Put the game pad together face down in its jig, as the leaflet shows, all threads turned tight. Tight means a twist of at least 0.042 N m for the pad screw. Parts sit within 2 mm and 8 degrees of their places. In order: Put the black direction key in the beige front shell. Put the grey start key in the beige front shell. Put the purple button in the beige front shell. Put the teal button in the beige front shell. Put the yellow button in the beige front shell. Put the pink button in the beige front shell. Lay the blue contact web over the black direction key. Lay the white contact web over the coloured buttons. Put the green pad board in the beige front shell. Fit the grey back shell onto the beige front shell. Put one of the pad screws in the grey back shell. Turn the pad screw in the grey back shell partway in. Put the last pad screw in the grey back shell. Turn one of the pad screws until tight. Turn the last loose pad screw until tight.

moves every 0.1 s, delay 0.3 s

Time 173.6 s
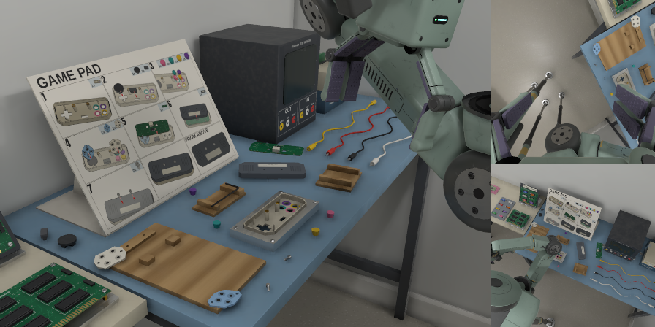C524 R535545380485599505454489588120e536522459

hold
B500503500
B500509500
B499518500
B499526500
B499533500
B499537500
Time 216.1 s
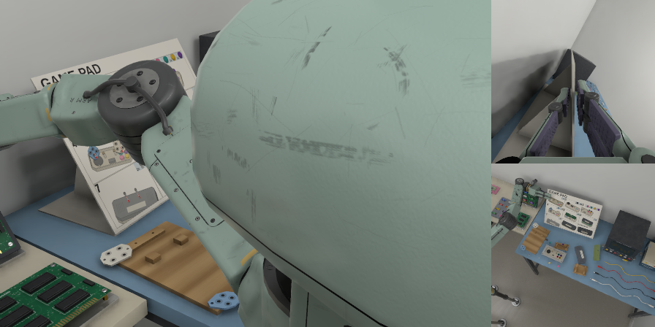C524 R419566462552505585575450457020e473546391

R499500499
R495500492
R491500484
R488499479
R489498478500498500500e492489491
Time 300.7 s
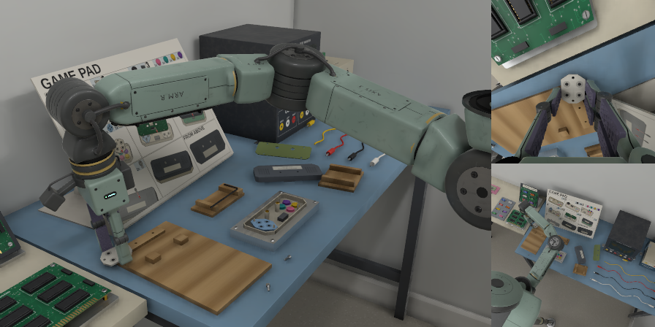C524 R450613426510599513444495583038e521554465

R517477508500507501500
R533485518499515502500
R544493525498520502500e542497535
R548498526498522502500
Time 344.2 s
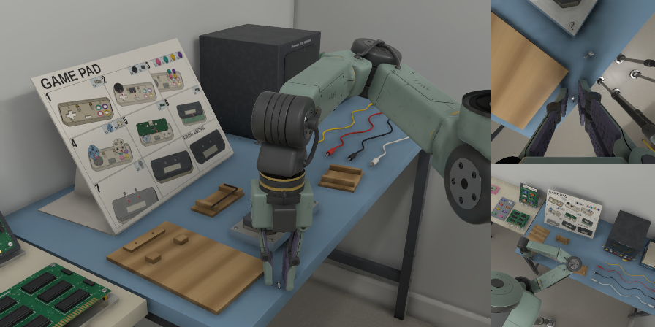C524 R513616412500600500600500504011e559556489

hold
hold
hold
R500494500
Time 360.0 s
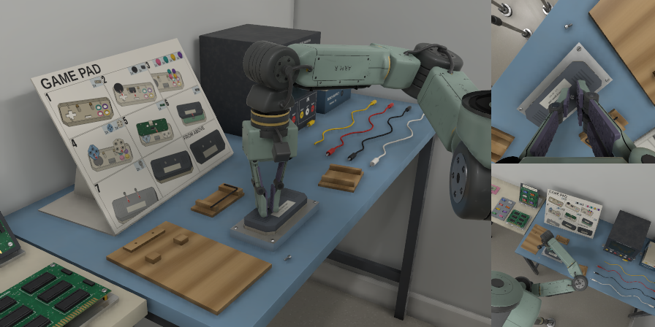C524 R511607452500600500409500459011e590560494

R501500502500462500500e505490498
hold
R500500500500498500500
hold
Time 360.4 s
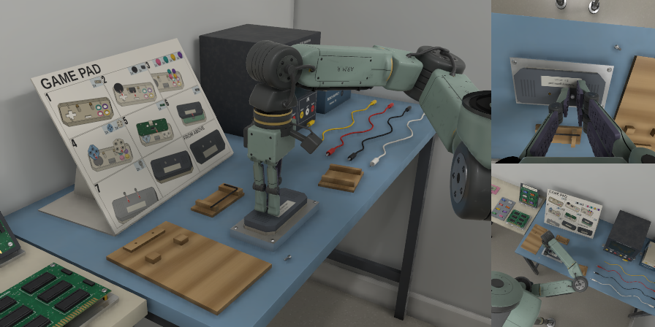C524 R512607453500600500468500405009e592558493

hold
R500500500500504500500
R499500498500525500500
R499500497500547500500
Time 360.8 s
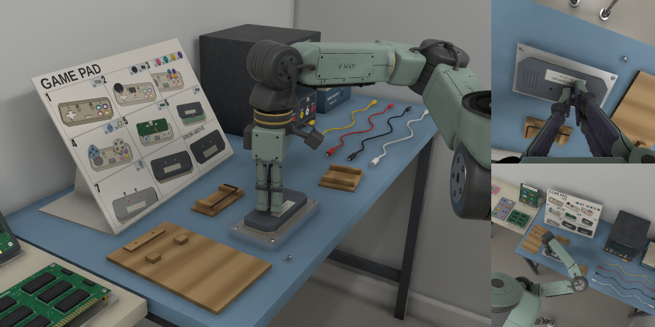C524 R512607453500600500473500404005e592558493

R498500497500560500500
R497500498499563500500
R497500498499564500500e501473492
R496500499500563500500
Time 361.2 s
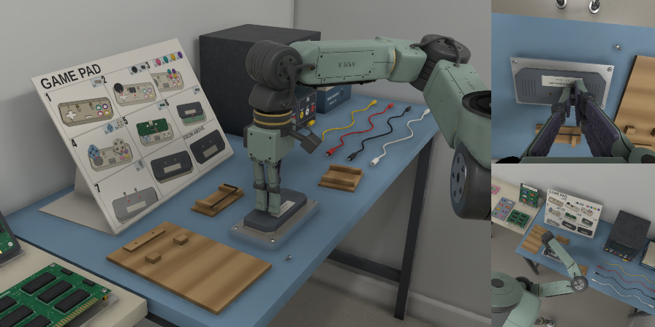C524 R512607452500600500435500424005e592552492

R496500500500562500500e498490497
R496500500500562500500e497497499
R496500501500563500500e497504502
R496500502500562500500e498498500
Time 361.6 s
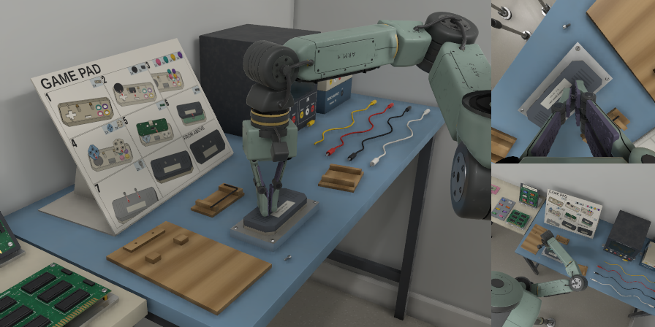C524 R511607452500600500400500504005e592543489

R497500502500562501500e499504501
R497500503501563501500e500498499
R498500503501563501500e500505501
R499500504500564500500e501498499
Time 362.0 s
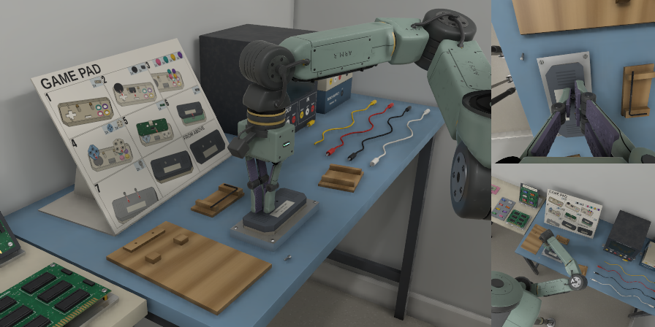C524 R509607452501600500440501580005e592543490

R499500504500563501500e502506502
R500500504500562500500e503500500
R501500503500563500500e503506502
R502500503501563500500
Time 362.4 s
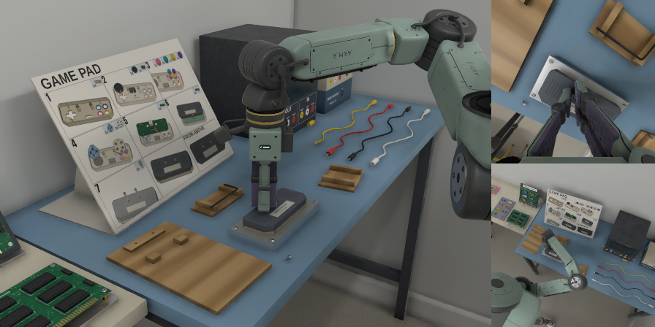C524 R509607454501600500526500597005e592543490

R502500503501562500500e504500500
R503500502501564500500e505498499
R503500501500562500500e504504501
R504500500500563500500e505498499
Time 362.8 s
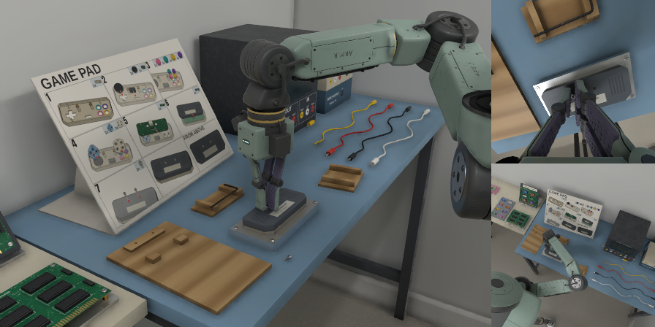C524 R510607455500600500592500540005e593543489

R503500499500563500500e505488495
R503500499500559500500
R502500499500539500500
hold
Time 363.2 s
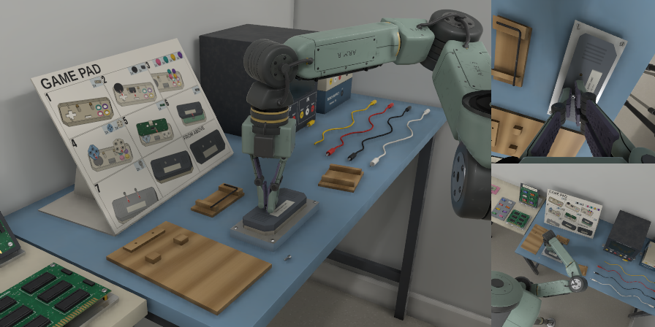C524 R511607455500600500589500455005e595542489

hold
hold
R500499501500500500510
R500499501500500500505
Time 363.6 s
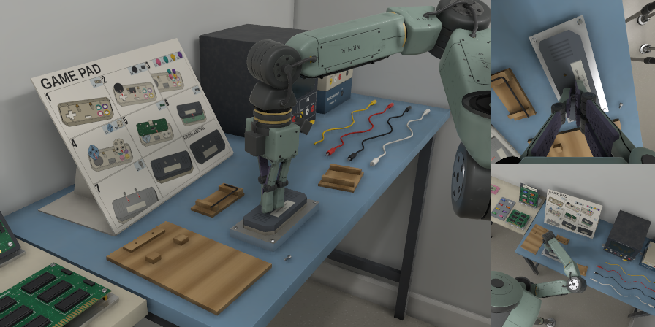C524 R512607454500600500560500420005e596537487

hold
hold
hold
hold
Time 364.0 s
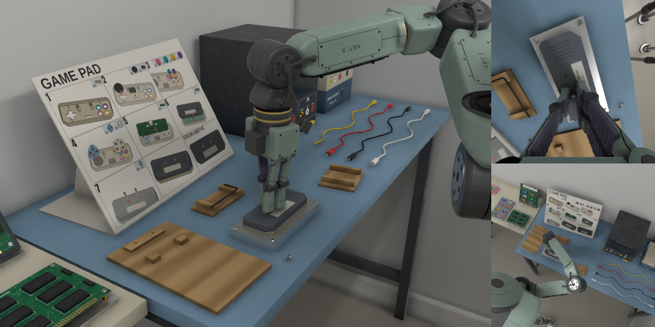C524 R512607454500600500560500420011e596537487

R501489499
R501479498500498499505
R502480496500488500500e499499499
R503491493500476500500e499510505
R504498492500468500500
R504499491500465500500
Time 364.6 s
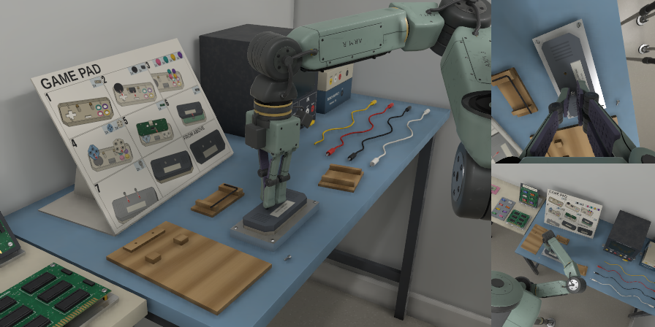C524 R512601454500600500562500422013e597536486

R504500491500465500500
R505500491500466500500
R505501490500465500500
R505500490500465500500e494517506
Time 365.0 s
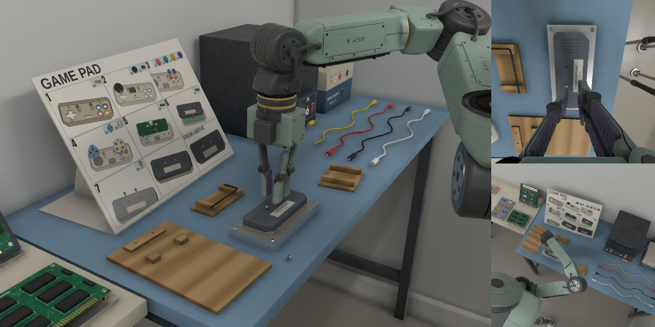C524 R514600451500600500590500457016e596541489

R505500489500464500500e493518506
R506500489500466500500e494516505
R506500488500465500500
R506500488500465500500
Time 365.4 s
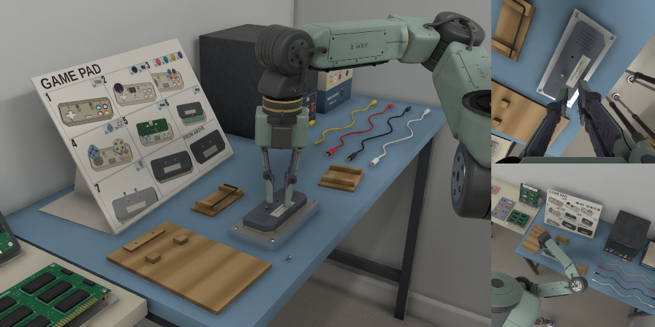C524 R516600446500600500600500506016e594548491

R505501489500465500500
R505501490500465500500e496505501
R504500492500465499500e497496499
R504499492500465499500
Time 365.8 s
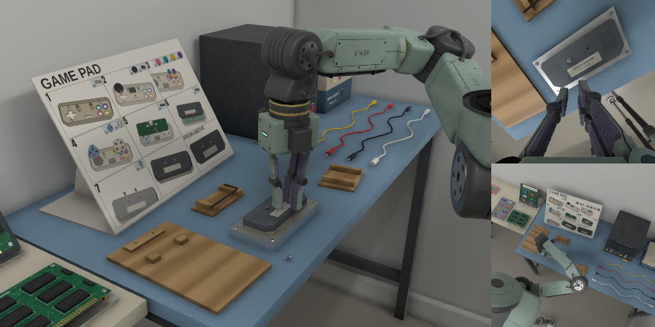C524 R518600442499600500585500553016e592554493

R504500492500465500500
R504501492500465500500e499499500
R504500492500465500500e499496499
R505500491500466500500e497505502
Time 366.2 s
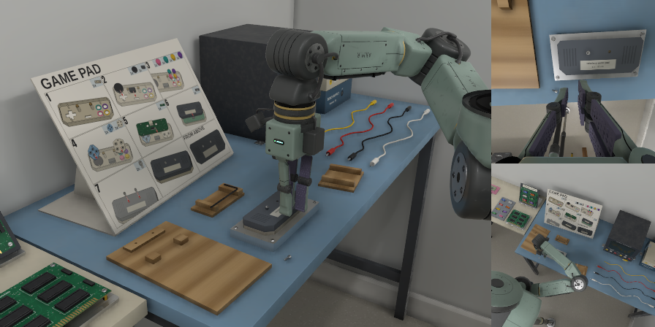C524 R520600438500600500548500588016e590555493

R505500491499465500500e496505501
R504500491500464500500e497496499
R504500491500465500500e495500500
R504501491500468500500e496500500
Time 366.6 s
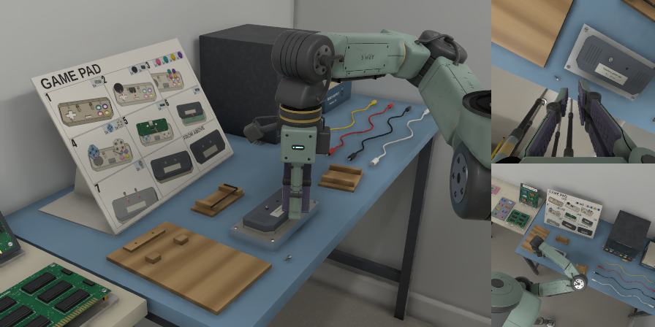C524 R522600435500600500501500600016e589555493

R503501493500475500500e501493499
R502500496500484500500e502492498
R501499498
R501500499499498500500
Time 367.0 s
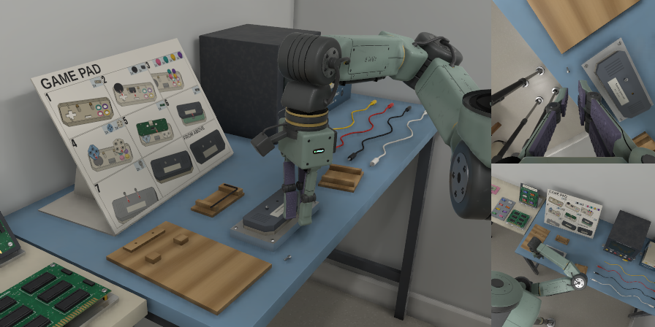C524 R524600431500600500454500589016e588553493

R500500500
hold
R499501500
R497508498500499500500
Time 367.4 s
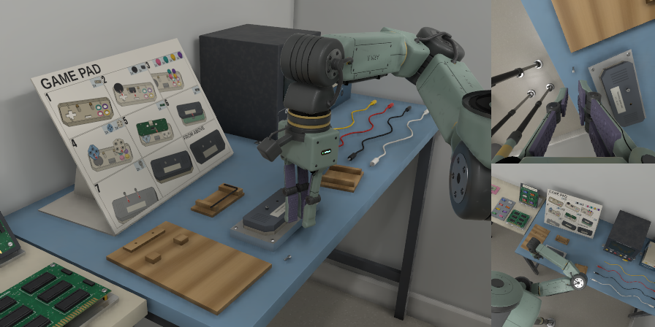C524 R524600430500600500446500584016e589553493

R494516496
R492522495500498500500
R492524495
R495523497500498500500
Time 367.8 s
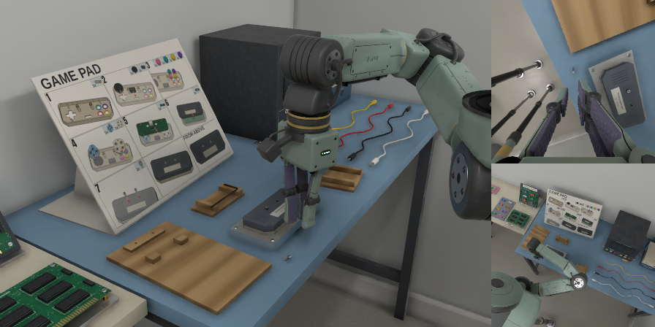C524 R523602430500600500445500583016e587554493

R498520499
R500515500
R500511500
R500505500
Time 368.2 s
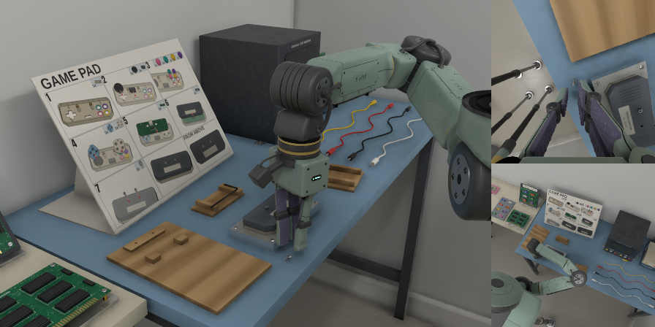C524 R521612428500600500443500582016e583557493

R500502500
hold
hold
R500500500500500500484
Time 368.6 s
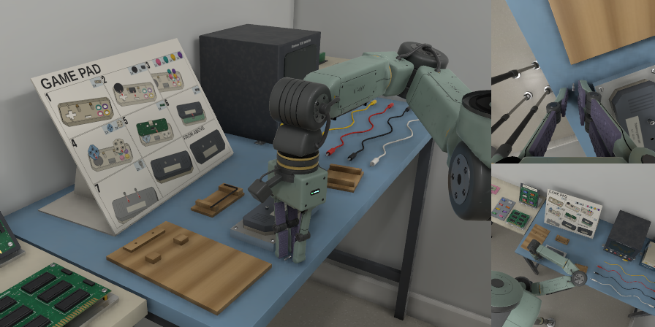C524 R521616428500600500443500582016e583559494

R500501500
hold
hold
hold
hold
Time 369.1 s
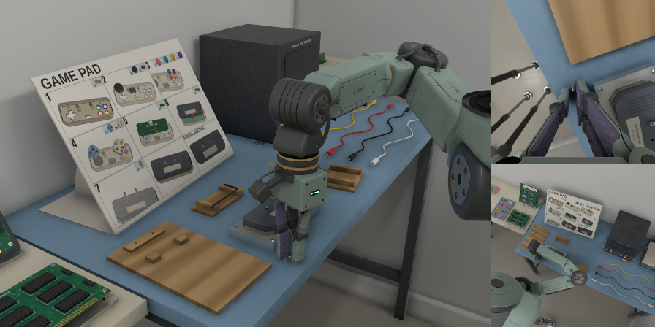C524 R521616428500600500443500582006e583559494

hold
hold
R500494500
R500484500
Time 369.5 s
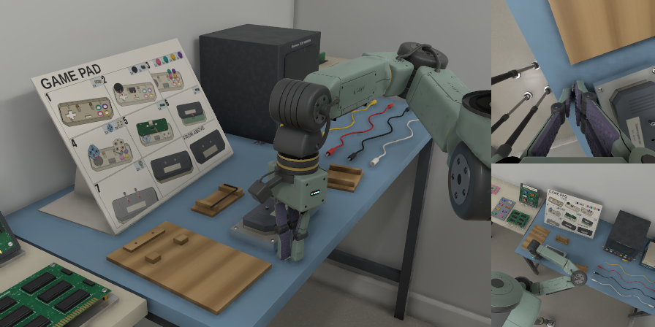C524 R521616428500600500443500582006e583559494

R502476504500504498500
R505473510501509494500
R509480519500516489500
R513490527500523484500
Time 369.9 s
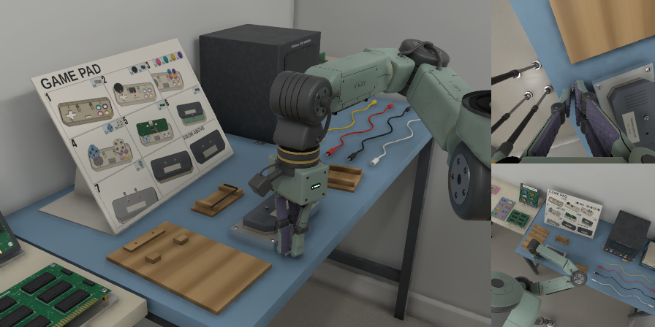C524 R521610429501600500444500583005e583556493

R516497532500528482500
R517499535501530480500
R517500534501528481500
R517500535501529480500
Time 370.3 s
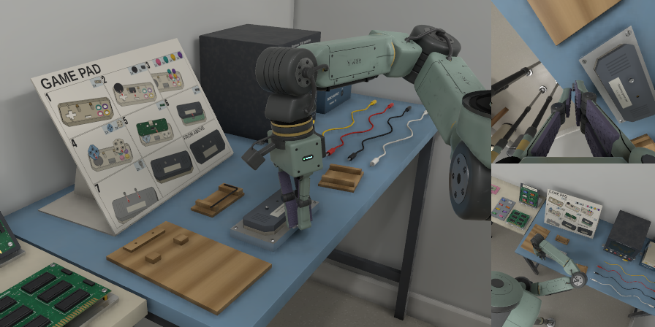C524 R526605439520598496473509596005e588550492

R517500535501529480500
R516500536501529480500
R515502534501528482500
R515505532501526483500
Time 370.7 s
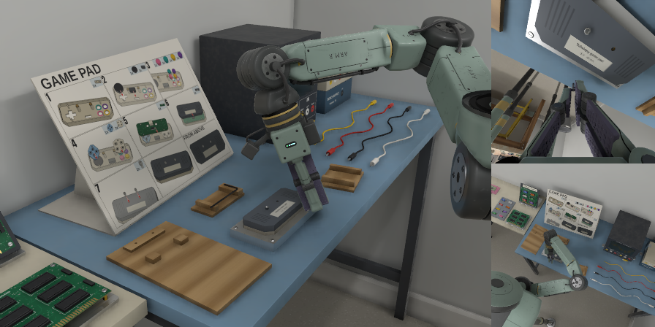C524 R533605453543589483517510598005e593546490

R511511524501519487500
R504517513501510493500
R498516504
R495508502
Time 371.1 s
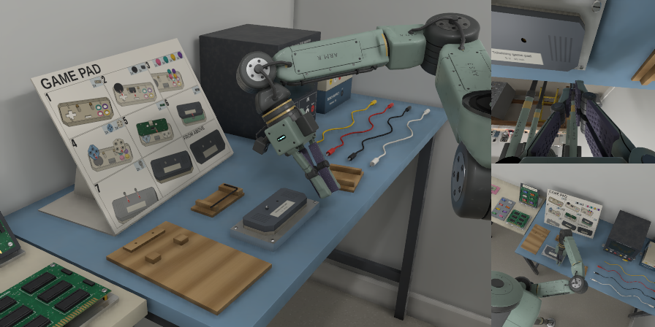C524 R539607466553577466553501585005e595546490

R495502504
R495500504e495498500
R496500502502500504500e501491497
R497500501507500510500
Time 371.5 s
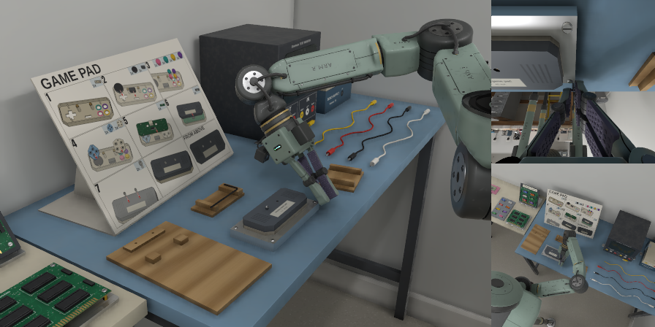C524 R537611468554577465555500584005e593548491

R498500501510500516500
R499499500511500518500
R499499500512500519500
R499500500512500519500
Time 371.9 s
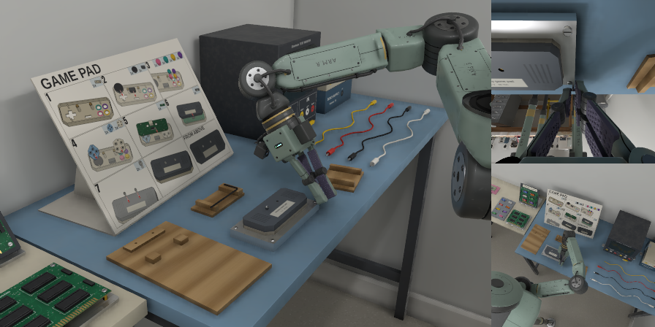C524 R537611468545584471554500584006e598544489

R500500500512500519500
R500500500512500518500e539506489
R500500500511500517500
R499500500509500515500e533514491
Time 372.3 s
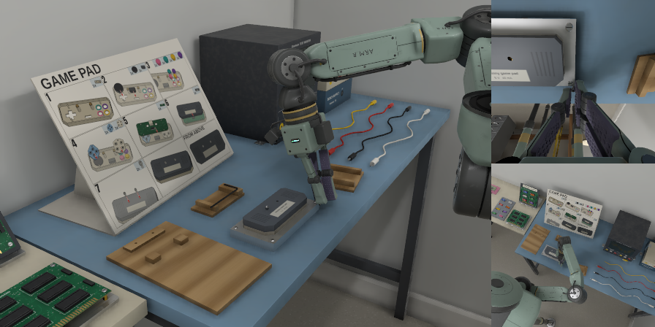C524 R538611467522597486554500584005e613541484

R499500500507500512500
hold
hold
hold
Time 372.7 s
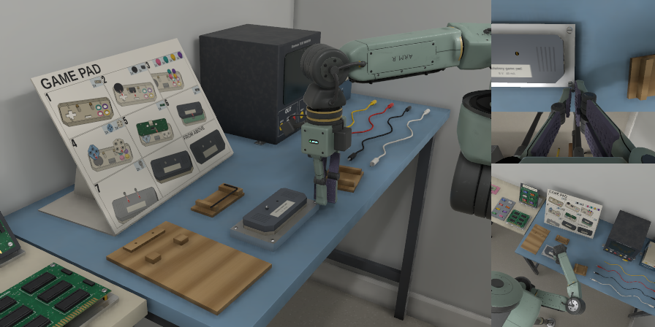C524 R538611467502600499555500584005e626546480

R501496499
R504492497500499501500
R503483497500496501500
R500478498500491500500
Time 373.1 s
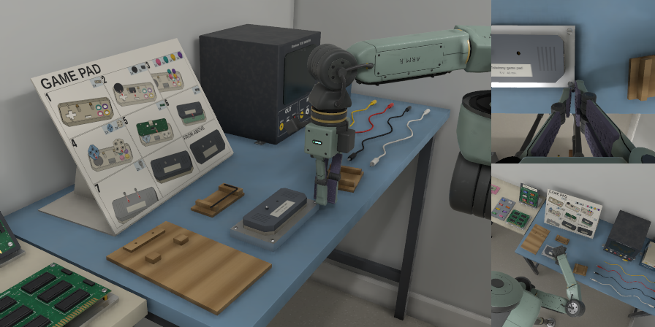C524 R538611467501600500555500584005e627546480

R497482499500481499500
R495492500500471499500
R494498501500466500500
R494499501500465500500
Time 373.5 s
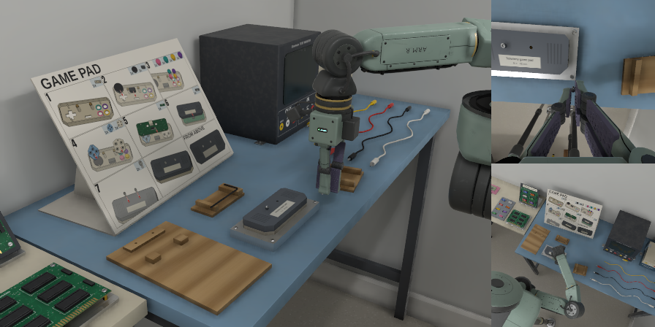C524 R539604466500600500542500591005e628544479

R494499500500465500500
R493500500500465500500
R492500500500465500500
R492499500500465500500
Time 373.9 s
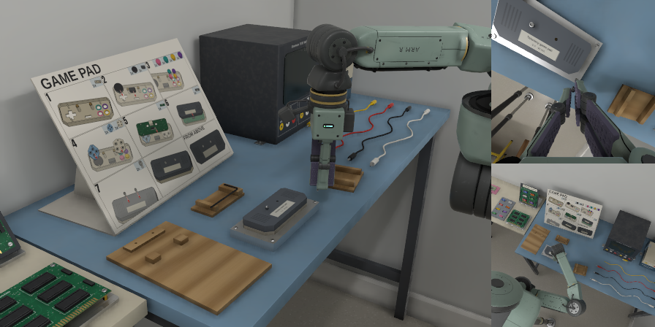C524 R536603466500600500494500600005e625550483

R492499500500465500500
R492500500500465500500
R492500500500465500500e492495502
R492500500500465500500e493492501
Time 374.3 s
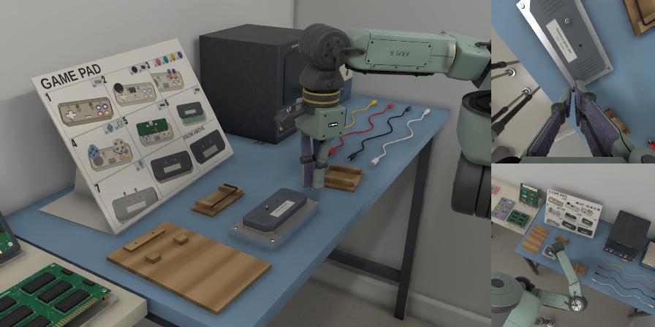C524 R533602466500600500447500585005e620556486

R492499499500465500500
R491499499500464500500e490501504
R491499499500464500500e491492501
R491499498500465500500e491498503
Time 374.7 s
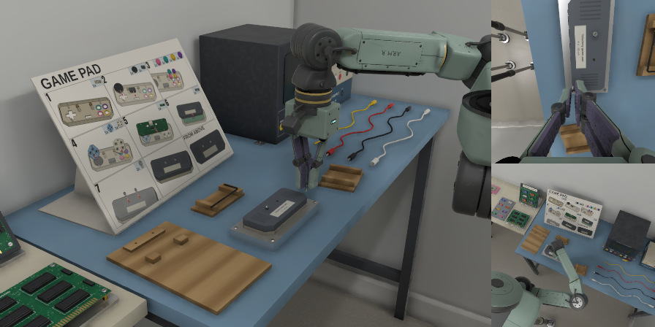C524 R530602466500600500413500549005e616556488

R491500498500465501500e490508505
R491500499500465501500e490509505
R491500498500465500500e491493501
R491500498500465500500e490494501
